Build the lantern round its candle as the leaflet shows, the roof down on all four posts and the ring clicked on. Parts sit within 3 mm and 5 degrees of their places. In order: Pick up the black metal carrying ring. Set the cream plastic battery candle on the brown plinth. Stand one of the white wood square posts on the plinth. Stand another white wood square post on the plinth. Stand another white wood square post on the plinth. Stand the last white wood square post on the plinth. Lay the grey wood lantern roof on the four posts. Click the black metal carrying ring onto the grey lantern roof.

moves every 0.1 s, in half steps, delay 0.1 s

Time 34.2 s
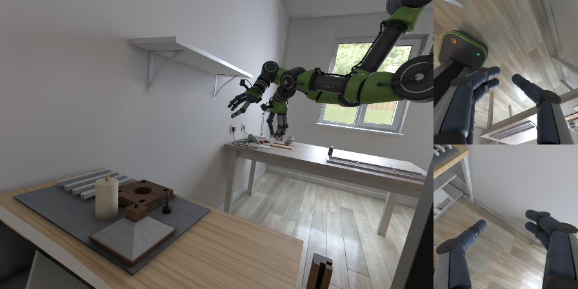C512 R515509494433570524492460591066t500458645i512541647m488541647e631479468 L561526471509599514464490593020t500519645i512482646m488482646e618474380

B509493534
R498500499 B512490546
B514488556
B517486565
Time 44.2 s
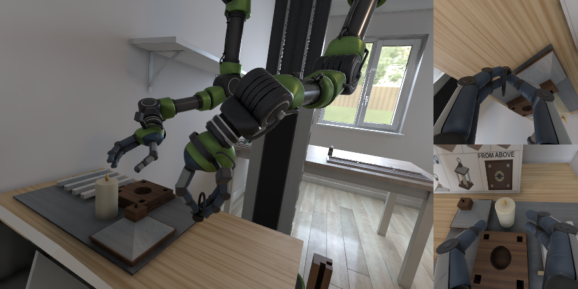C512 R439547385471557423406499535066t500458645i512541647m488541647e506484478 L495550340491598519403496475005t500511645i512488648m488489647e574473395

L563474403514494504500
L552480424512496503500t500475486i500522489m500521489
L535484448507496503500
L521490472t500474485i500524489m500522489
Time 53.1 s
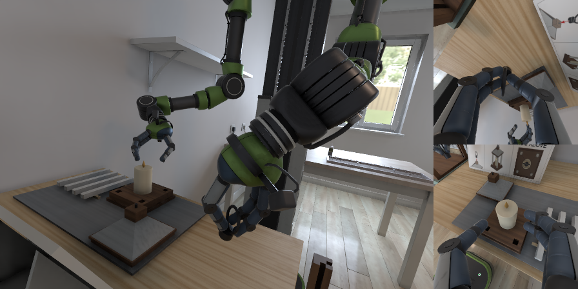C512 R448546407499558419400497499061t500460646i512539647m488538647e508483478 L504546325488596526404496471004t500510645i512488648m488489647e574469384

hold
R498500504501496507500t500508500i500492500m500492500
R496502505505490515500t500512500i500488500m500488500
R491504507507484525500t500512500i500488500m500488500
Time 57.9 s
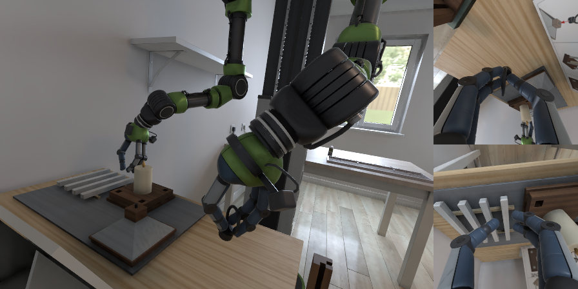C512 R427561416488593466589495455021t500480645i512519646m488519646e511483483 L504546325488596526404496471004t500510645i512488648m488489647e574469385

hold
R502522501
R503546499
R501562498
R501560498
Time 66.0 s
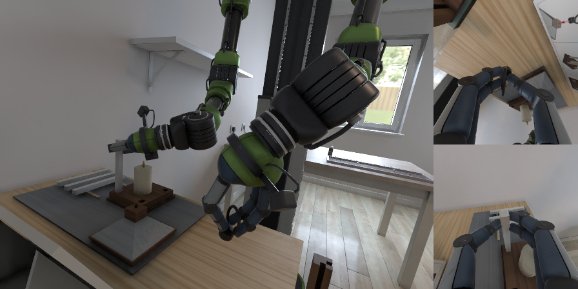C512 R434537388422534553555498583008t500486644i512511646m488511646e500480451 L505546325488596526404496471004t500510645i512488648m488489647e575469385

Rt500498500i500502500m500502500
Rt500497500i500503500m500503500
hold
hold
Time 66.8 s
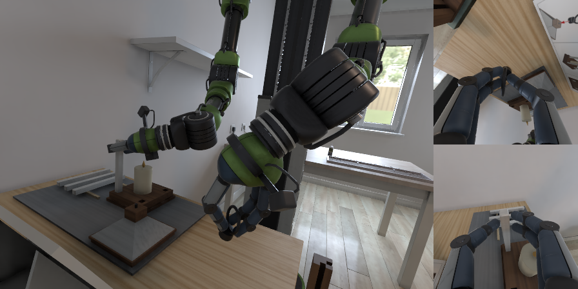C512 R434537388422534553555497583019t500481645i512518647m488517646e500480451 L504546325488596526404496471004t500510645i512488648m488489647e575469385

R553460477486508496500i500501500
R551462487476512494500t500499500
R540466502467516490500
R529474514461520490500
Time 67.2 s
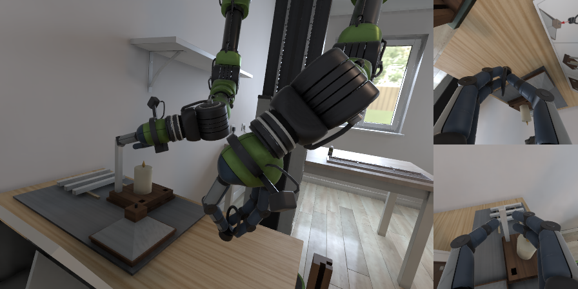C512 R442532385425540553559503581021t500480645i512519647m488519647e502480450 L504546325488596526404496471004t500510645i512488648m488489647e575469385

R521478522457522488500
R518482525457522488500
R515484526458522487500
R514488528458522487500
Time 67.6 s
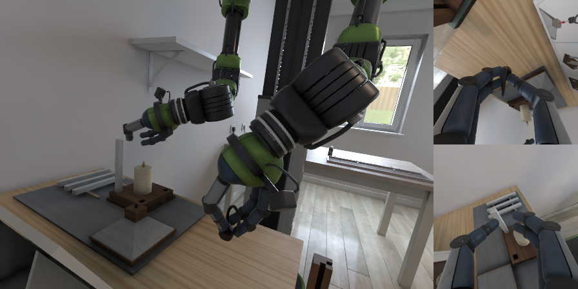C512 R446529388434557550568516572022t500480645i512519647m488519647e502481456 L504546325488596526404496471004t500510645i512488648m488489647e575469385

R512492529458522487500
R509496530456522486500
R504500532457522484500
R501506533458522482500
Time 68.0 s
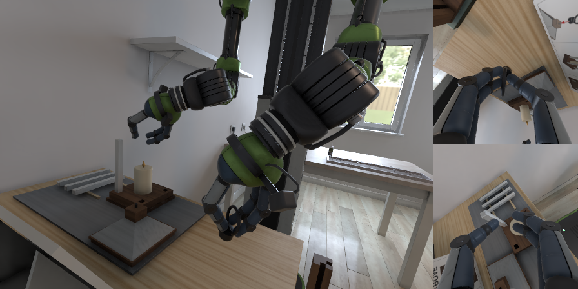C512 R447528392446573541578525558022t500480645i512519647m488519647e503483464 L504546325488596526404496471004t500510645i512488648m488489647e575469385

R499510534459522483500
R494514534460522481500
R492514534460522481500
R490516533460522481500
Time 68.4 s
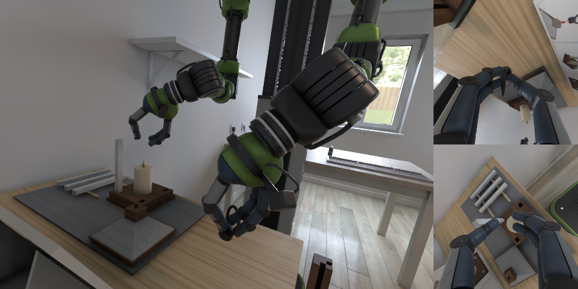C512 R447530397459586529587528542022t500480645i512519647m488519647e503483472 L504546325488596526404496471004t500510645i512488648m488489647e575469385

R489518532460524481500
R485518531460524481500
R483520530460526481500
R479520530461526479500
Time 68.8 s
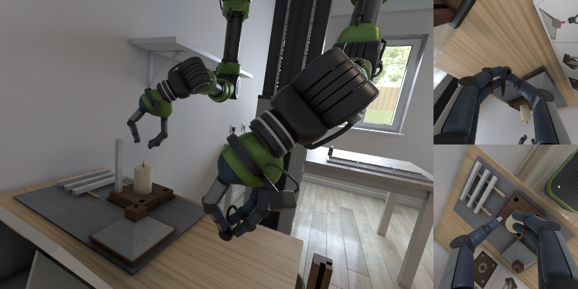C512 R445534401472595514594525524022t500480645i512519647m488519647e505484479 L504546325488596526404496471004t500510645i512488648m488489647e575469385

R477522529463528480500
R470526531464530483500
R464532535464530483500
R455540540465532485500
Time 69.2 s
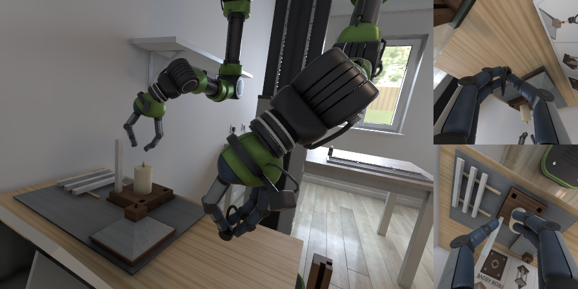C512 R441538405484599497599516505022t500480645i512519647m488519647e508483484 L504546325488596526404496471004t500510645i512488648m488489647e574469385

R448550545467534486500
R440558549468536489500
R434564553470538489500
R431568556471540492500
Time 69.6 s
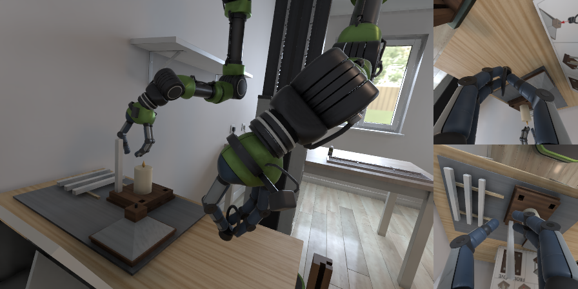C512 R433546411490598481598507484022t500480645i512519647m488519647e511483485 L504546325488596526404496471004t500510645i512488648m488489647e574469385

R429570555473540493500
R435564551476534494500
R447552543480528496500
R463536530486520496500
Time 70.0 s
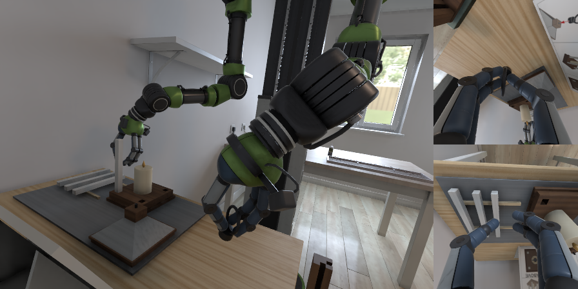C512 R420558420490594468593497462022t500480645i512519647m488519647e510483481 L504546325488596526404496471004t500510645i512488648m488489647e574469385

hold
hold
hold
hold
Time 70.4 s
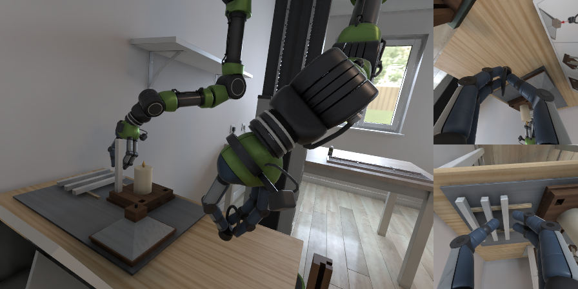C512 R418560422489593465590495458022t500480645i512519647m488519647e509483480 L504546325488596526404496471004t500510645i512488648m488489647e574469385

R504514502
R504530500
R504544500499502502500
R505550498
R505548498
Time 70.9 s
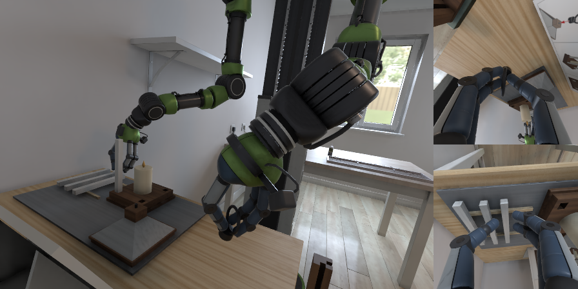C512 R418564421489593465590495457022t500480645i512519647m488519647e508483479 L504546325488596526404496471004t500510645i512488648m488489647e574469385

R505540498
R503524499
R502512501
hold
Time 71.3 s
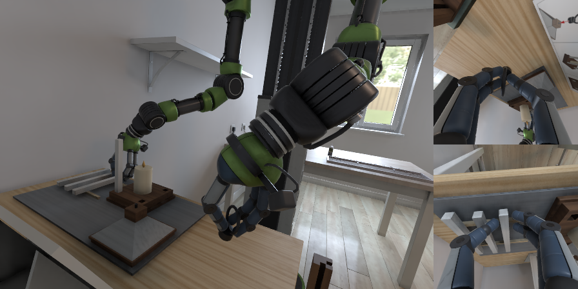C512 R418571421488593465590496457022t500480645i512519647m488519647e506484478 L504546325488596526404496471004t500510645i512488648m488489647e574469385

hold
Rt500499501
hold
Rt500502501i500496500m500496500
Rt500504501i500495500m500495500
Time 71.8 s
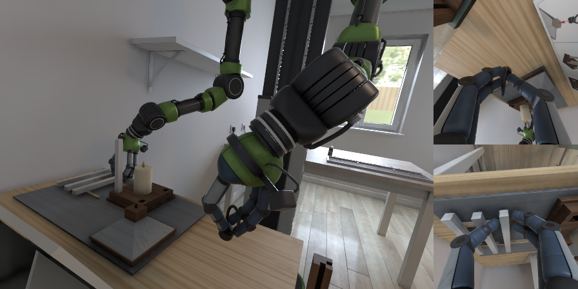C512 R418571421487593465590496457020t500481645i512518647m488518647e506484478 L504546325488596526404496471004t500510645i512488648m488489647e574469384

Rt500504500i500495500m500495500
Rt500505500i500495500m500495500
R504504500501500498500t500506500i500495500m500495500
Rt500503500i500495500m500495500
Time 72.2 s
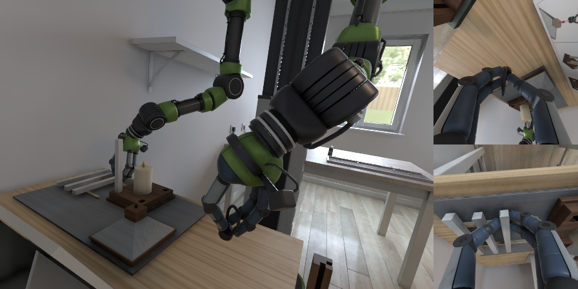C512 R418571421487593465590496457012t500484646i512513647m488513647e506484478 L504546325488596526404496471004t500510645i512488648m488489647e574469384

Rt500506497i500495498m500496498
Rt500518491i500487494m500487494
Rt500528484i500479489m500479489
R502502501500500500500t500530483i500476488m500477488
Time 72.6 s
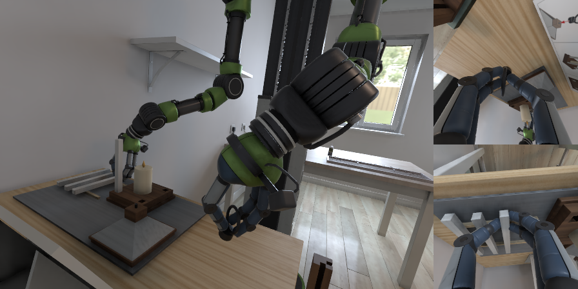C512 R418571421488593466590496457008t500486645i512511647m488511646e506484478 L504546325488596526404496471004t500510645i512488648m488489647e574469384

Ri500476487
Rt500528484
hold
Rm500477488
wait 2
R502474501
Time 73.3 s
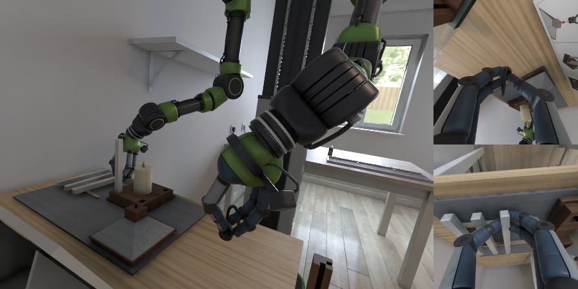C512 R418571421487593466590496456007t500487644i512511646m488511646e506484478 L504546325488596526404496471004t500510645i512488648m488489647e574469385

R504444502502498501500
R508406497509494504500
R514380493517488505500
R519362486527482509500
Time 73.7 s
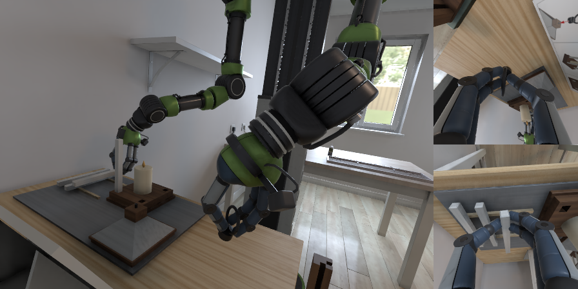C512 R419560420487594469591499459007t500487644i512511646m488511646e509483480 L504546325488596526404496471004t500510645i512488648m488489647e574469385

R524354484533478510500
R525352482537474511500
R527352481537472511500
R527352481538472512500
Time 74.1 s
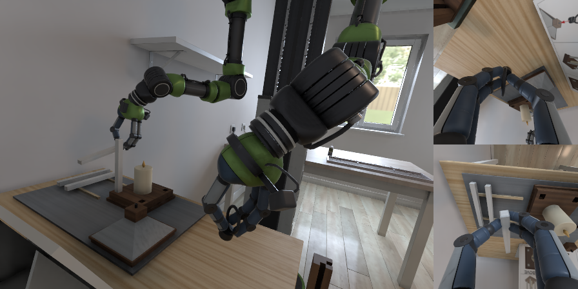C512 R422540418484597483595510470007t500487644i512511646m488511646e510483482 L504546325488596526404496471004t500510645i512488648m488489647e574469385

R530354480538472512500
R535364480539470510500
R539376480537468509500
R544396477537466509500
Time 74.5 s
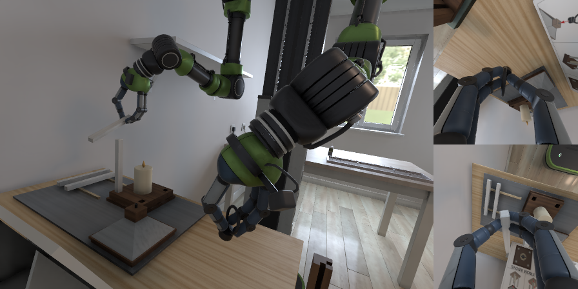C512 R427515415478597503597522492007t500487644i512511646m488511646e507483480 L504546325488596526404496471004t500510645i512488648m488489647e574469385

R549416475536464508500
R555438473536464507500
R558456475538466507500
R559474473540468508500
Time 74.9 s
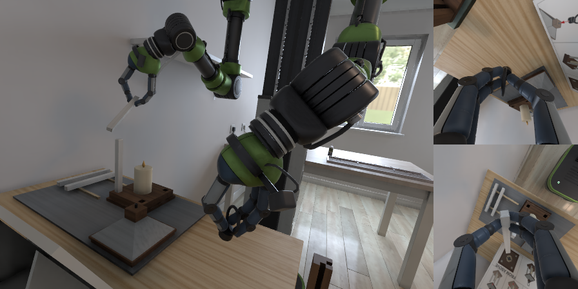C512 R434504412472595515596526513007t500487644i512511646m488511646e505484479 L504546325488596526404496471004t500510645i512488648m488489647e575469385

R559490473539470510500
R560502471538470512500
R561508474540472513500
R561512474540472513500
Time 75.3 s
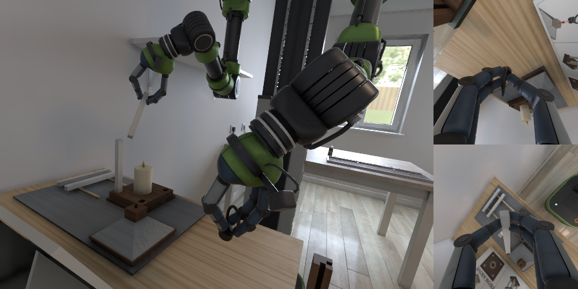C512 R443502408462588530590527534007t500487644i512511646m488511646e504484477 L504546325488596526404496471004t500510645i512488648m488489647e575469385

R559516473541472511500t500527485m500476487
R557522474541472511500
R551526476542474513500
R548532479542474513500
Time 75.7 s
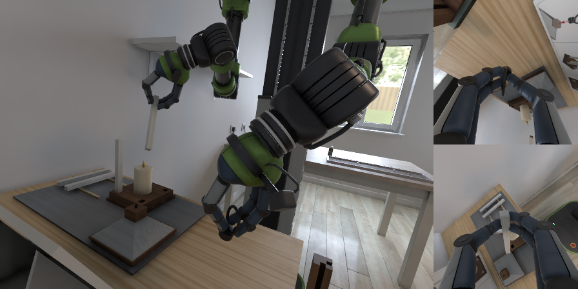C512 R452505404450576542581523554007t500487644i512511646m488511646e504484475 L504546325488596526404496471004t500510645i512488648m488489647e575469385

R545538482542474513500
R539546484540474513500
R534552486540474513500
R531558489542474513500
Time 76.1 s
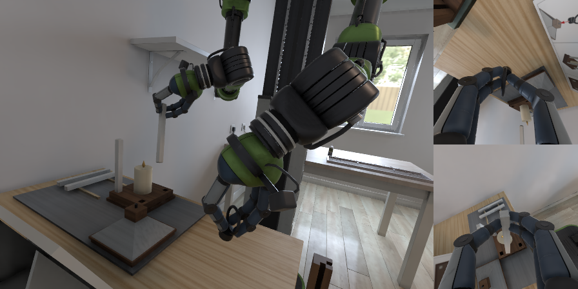C512 R459511401438560550571515569007t500487644i512511646m488511646e504483472 L504546325488596526404496471004t500510645i512488648m488489647e575469385

R528562490542476513500
R525566491540476513500
R523570492536478513500
R518570494527484509500
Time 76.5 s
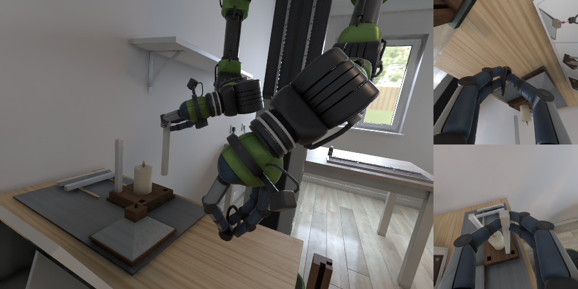C512 R463522399426541553558501581007t500487644i512511646m488511646e505483468 L504546325488596526404496471004t500510645i512488648m488489647e575469385

R512564497517490505500
R506544500
hold
hold
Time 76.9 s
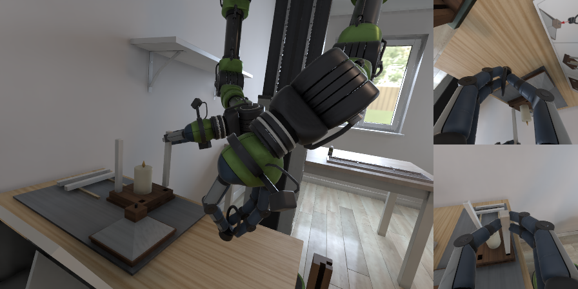C512 R465530398422534553555497583007t500487644i512511646m488511646e506483465 L504546325488596526404496471004t500510645i512488648m488489647e575469385

R501502503
hold
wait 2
Rt500527486i500475486
hold
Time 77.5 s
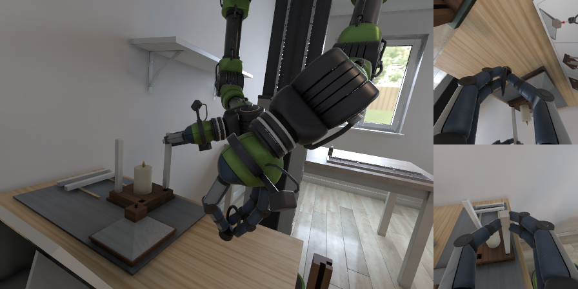C512 R465531398422535553555496584007t500487644i512511646m488511646e506483465 L505546325488596526404496471004t500510645i512488648m488489647e575469385

R499500502
hold
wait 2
R501508503500498500500
R501516503498496499500
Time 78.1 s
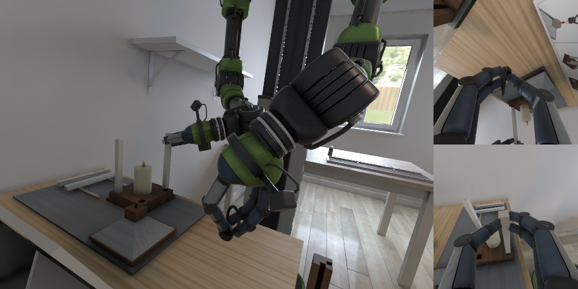C512 R464531398422535552555496584007t500486644i512511646m488511646e506483465 L504546325488596526404496471004t500510645i512488648m488489647e575469385

R501522503
R499524502
R499526502
R500524500
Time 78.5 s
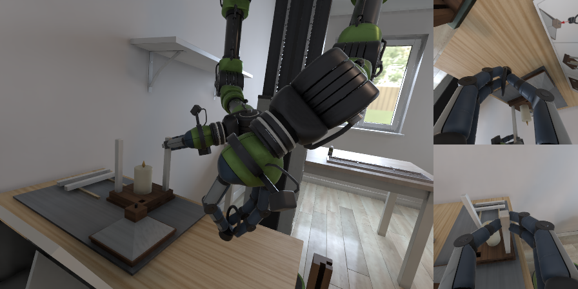C512 R464535398422535551553497584007t500486644i512511646m488511646e506483464 L504546325488596526404496471004t500510645i512488648m488489647e575469385

R502518501
hold
hold
hold
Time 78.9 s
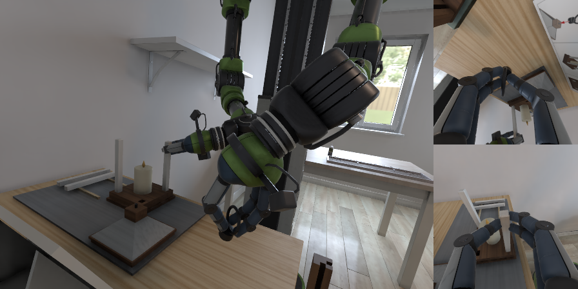C512 R465537398421535551553497584007t500486644i512511646m488511646e506483463 L505546325488596526404496471004t500510645i512488648m488489647e575469385

hold
R499502502500500500500t500514494i500487494m500487494
Rt500501500i500499500m500499500
Rt500499500i500501500m500501500
Rt500498500i500502500m500502500
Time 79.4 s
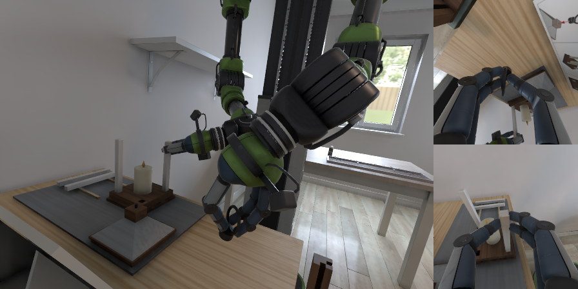C512 R465537398421535551553497584011t500485645i512512647m488512647e506483463 L505546325488596526404496471004t500510645i512488648m488489647e574469385

Rt500497500i500503500m500503500
Rm500503500
hold
R501498503i500504500m500504500
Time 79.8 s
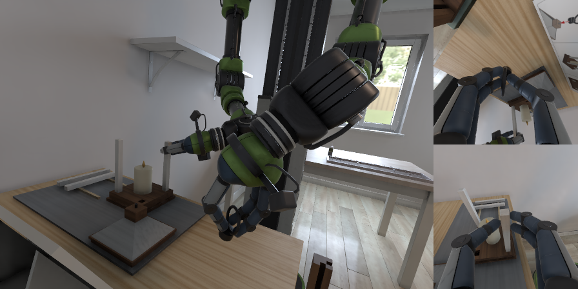C512 R464537398422535551553497584016t500482645i512515647m488516646e506483463 L504546325488596526404496471004t500510645i512488648m488489647e575469385

Rt500499500
hold
R510492496t500499501
R526480485
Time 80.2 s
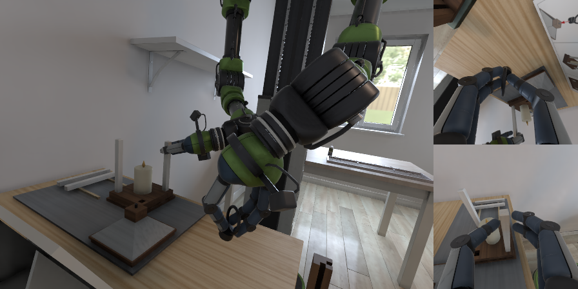C512 R465537398422535551553497584020t500481645i512518647m488519647e506483463 L504546325488596526404496471004t500510645i512488648m488489647e575469385

R540466478496504500500
R543454479488508497500
R535448493478514495500
R518448510469520491500
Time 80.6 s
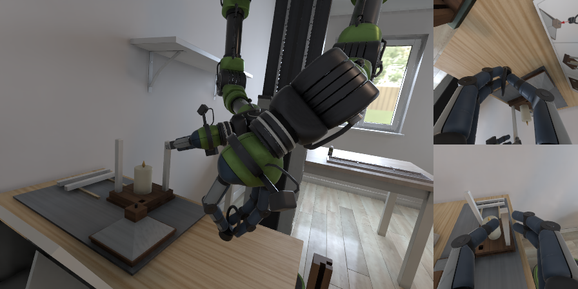C512 R470532395423537551555499583021t500480646i512519647m488519647e507482461 L505546325488596526404496471004t500510645i512488648m488489647e575469385

R503452523463526491500
R491456531461528490500
R486460533461528490500
R483466534461528490500
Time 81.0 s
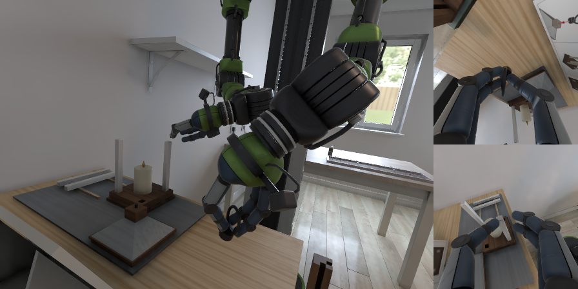C512 R471525398432552552566512574021t500480646i512519647m488519647e506483465 L505546325488596526404496471004t500510645i512488648m488489647e575469385

R480470533461528490500
R478476532461528490500
R473480532461526490500
R470488531459526489500
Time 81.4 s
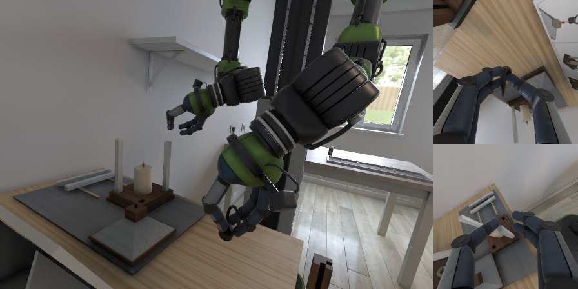C512 R467521403446569548579522557021t500480646i512519647m488519647e505483473 L505546325488596526404496471004t500510645i512488648m488489647e575469385

R465494531459526489500
R462498529459526489500
R459504530460526492500
R454510531460528492500
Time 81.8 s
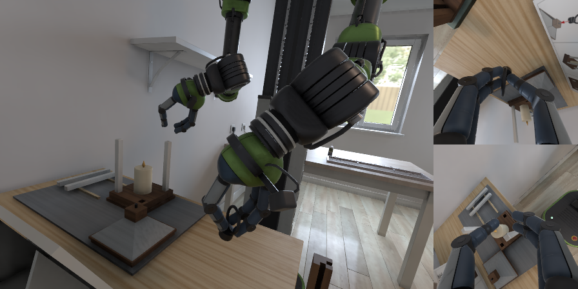C512 R462521407456581539587527542021t500480646i512519647m488519647e504484478 L504546325488596526404496471004t500510645i512488648m488489647e575469385

R450518531461528490500
R446524529461528490500
R442532530461528490500
R437538530461528490500
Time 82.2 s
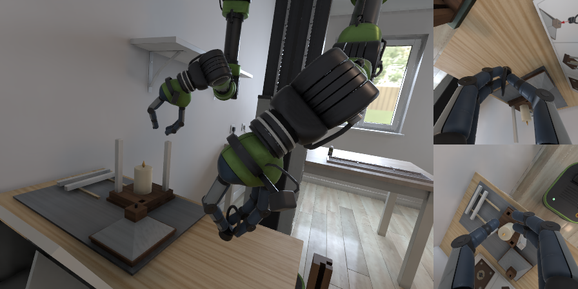C512 R454524411466590526593529522021t500480646i512519647m488519647e506483484 L504546325488596526404496471004t500510645i512488648m488489647e574469385

R435544531461528490500
R431550530459528489500
R428554531461528490500
R423560533461528490500
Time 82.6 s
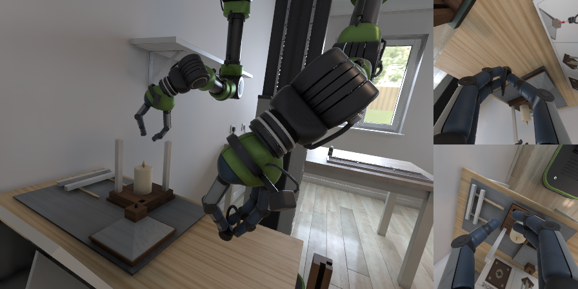C512 R444531415476596511597524501021t500480646i512519647m488519647e509483488 L504546325488596526404496471004t500510645i512488648m488489647e574469385

R419562533461528490500
R416568534461528490500
R412570534461528490500
R409574535461530490500
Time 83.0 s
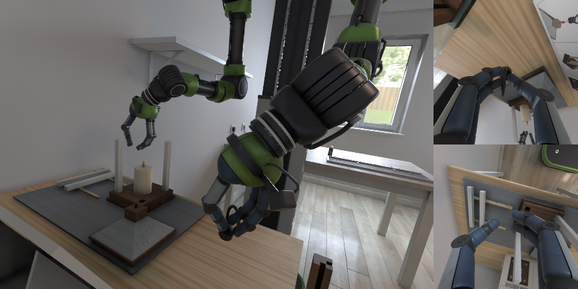C512 R431542419483598493597515481021t500480646i512519647m488519647e512483487 L504546325488596526404496471004t500510645i512488648m488489647e574469385

R409576535462528488500
R411576536462528488500
R420568531467524490500
R434554527473520493500
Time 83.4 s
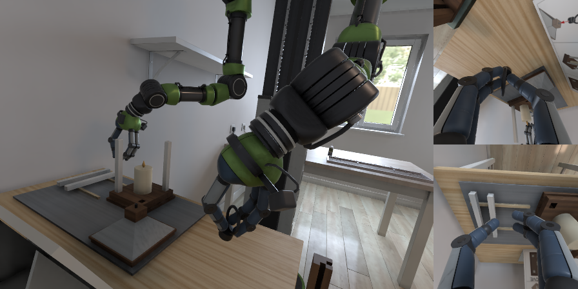C512 R416554424488596474593502464021t500480646i512519647m488519647e510483481 L504546325488596526404496471004t500510645i512488648m488489647e575469385

R455536520482514497500
R476518511
hold
hold
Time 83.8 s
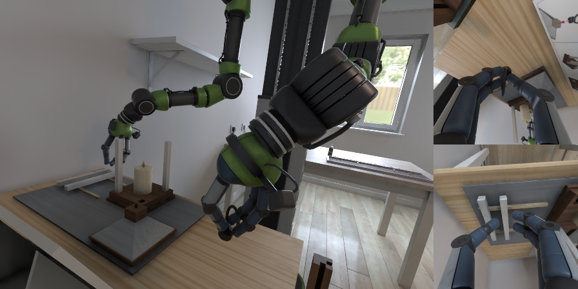C512 R409560426488593466590495457021t500480646i512519647m488519647e505484477 L504546325488596526404496471004t500510645i512488648m488489647e575469385

hold
R502522501
R500546500
R503562499
